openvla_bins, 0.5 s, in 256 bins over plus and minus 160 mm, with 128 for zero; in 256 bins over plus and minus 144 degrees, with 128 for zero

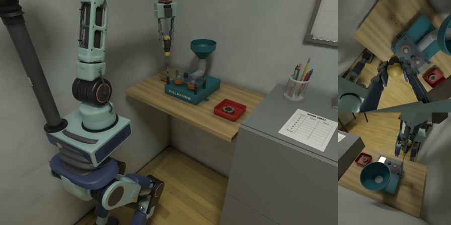R -11 -353 1098, 3 82 56, 95 -20 24, 32. Base. Camera 1425, -2 -82 -57

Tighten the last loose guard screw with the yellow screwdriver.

129 125 126 127 88 101 42 128 128 128
